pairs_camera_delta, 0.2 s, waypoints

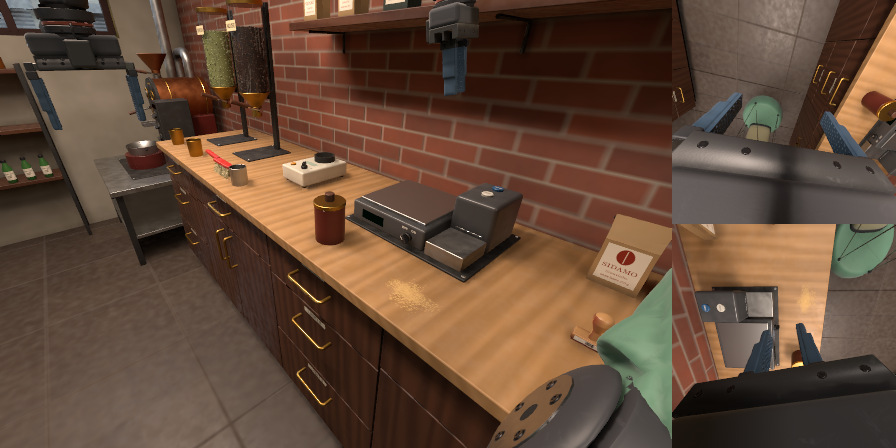R 216 -249 560, 15 90 40, -61 41 -68, 34. L -403 -183 529, 0 88 48, 77 -31 57, 110. Camera 1387, 0 -88 -48

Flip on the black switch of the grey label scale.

R: position x=-12 y=+23 z=+19 rotation rx=-3.6 ry=-4.2 rz=-8.0 | L: position x=+0 y=+0 z=+0 rotation rx=+0.1 ry=+0.0 rz=+0.0
